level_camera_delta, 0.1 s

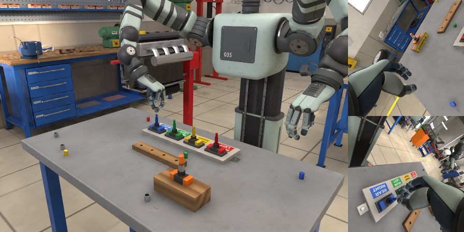R -64 306 952, 0 100 0, 93 0 -38, 6, tips 13 30 104, 20 49 105, 5 49 105, -8 35 47. L 288 258 604, 0 100 1, 84 -1 54, 22, tips 12 -22 105, 20 -56 105, 5 -56 105, -9 -34 55. Base. Camera 411, 0 34 94, 100 0 0

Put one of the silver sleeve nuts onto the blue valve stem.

R499504499500500499494t501509497i499495498m500496498r500499501 L500500500500500500499t500500500i500500500m500501500r500500500 B500500500
